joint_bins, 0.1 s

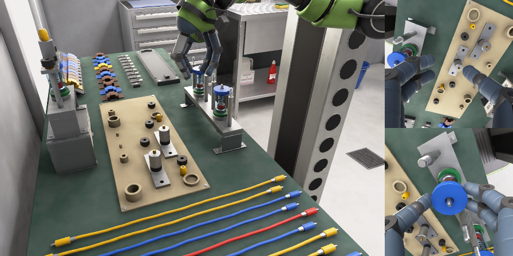R joints -51 -28 124 -38 -83 -108, 273 -90 156, 0 0 -100, -94 35 0, 38, tips 0 -28 145, 12 27 147, -12 26 146. L joints -23 -18 133 -23 -81 -146, 375 140 245, 0 -1 -100, 97 25 0, 36, tips 0 27 145, 12 -26 147, -12 -26 146. Torso joints 813. Base. Camera 605 718 478, -30 -79 -53, -93 36 -2

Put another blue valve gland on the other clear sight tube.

128 128 128 128 128 128 46 128 128 128 128 128 128 128 128 128 128 128 128 128 128 128 72 128 128 128 128 128 128 128 128 128 128 128 128 128
